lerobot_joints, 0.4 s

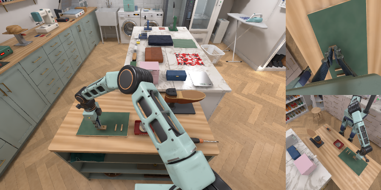R joints -25 68 37 72 -44 54 -19, 455 437 44, 1 0 -100, 100 -1 1, 8. Torso joints 445. Base. Camera 2 136 765, 72 1 -69, 2 -100 0
{"j1.pos": -25.5, "j2.pos": 67.6, "j3.pos": 36.6, "j4.pos": 72.4, "j5.pos": -43.6, "j6.pos": 53.6, "j7.pos": -19.0, "grip.pos": 6, "t1.pos": 444.9, "forward.pos": 0.0, "left.pos": 0.0, "turn_left.pos": 0.0}

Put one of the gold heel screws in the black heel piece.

{"j1.pos": -23.8, "j2.pos": 63.8, "j3.pos": 37.7, "j4.pos": 74.7, "j5.pos": -42.3, "j6.pos": 55.3, "j7.pos": -20.2, "grip.pos": 0, "t1.pos": 445.0, "forward.pos": 0.0, "left.pos": 0.2, "turn_left.pos": 0.0}
